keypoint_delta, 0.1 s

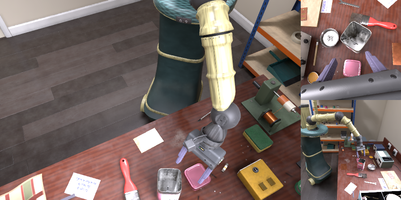R 122 742 282, -33 88 -33, -70 0 71, 79. Camera 870, 0 80 60, 100 0 0

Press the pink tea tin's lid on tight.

R524519503484501495494501530
